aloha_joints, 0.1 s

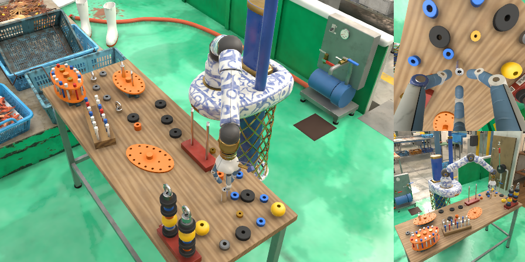R joints -57 52 -4 76 4 52 53, 381 465 111, 0 0 -100, 100 0 0, 34, tips 0 -25 146, 22 12 147, -21 12 147. Torso joints 578. Base. Camera 1091 1262 1326, -43 -61 -67, -82 58 1
[-1.002, 0.912, -0.062, 1.330, 0.068, 0.900, 0.921, 0.24, 0.000, -0.025, 0.146, 0.022, 0.012, 0.147, -0.021, 0.012, 0.147, 0.578, 0.000, 0.000, 0.000]

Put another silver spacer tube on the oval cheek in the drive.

[-1.002, 0.920, -0.061, 1.328, 0.069, 0.894, 0.921, 0.24, 0.000, -0.025, 0.146, 0.022, 0.012, 0.147, -0.021, 0.012, 0.147, 0.578, 0.000, 0.000, 0.000]
